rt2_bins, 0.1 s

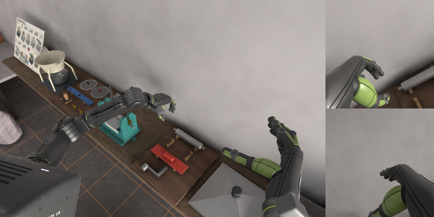R 435 -161 487, 38 90 -19, 91 -34 22, 96, tips 15 -12 123, 21 106 124, 4 106 125, -13 107 122, -28 104 102. L 614 237 162, 20 -8 -98, -98 -2 -20, 40, tips 15 -19 124, 23 -74 125, 6 -75 125, -10 -40 66, -21 -39 60. Camera 116 -229 837, 52 51 -68, 68 -73 -3

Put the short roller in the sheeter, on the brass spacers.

0 128 128 128 128 128 128 0 128 128 128 128 128 128 128 128 128 128 128 128 128 128 128 134 113 120 130 124 128 148 128 128 128 128 128 128 128 128 128 128 128 128 128 128 128
